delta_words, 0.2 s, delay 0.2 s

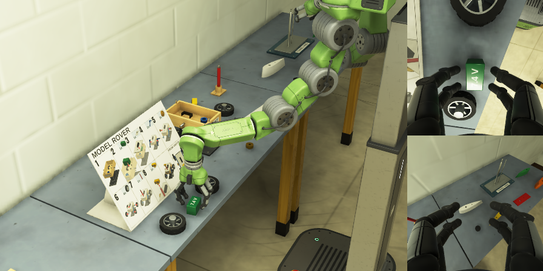R 460 935 2552, -30 64 71, 92 0 39, 54, tips 18 -35 146, 18 35 147, -18 35 147, -18 -36 147. L -37 1250 1582, 0 100 1, 95 0 -32, 55, tips 18 36 147, 18 -35 147, -18 -35 147, -18 35 147. Base. Camera 1293, 0 53 85, 100 0 0

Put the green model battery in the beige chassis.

R right 0 close 1t500500500i500500500m500500500r500500500 L down 9 tipaway 0 open 1t500500500i500500500m500500500r500500500 B500500500
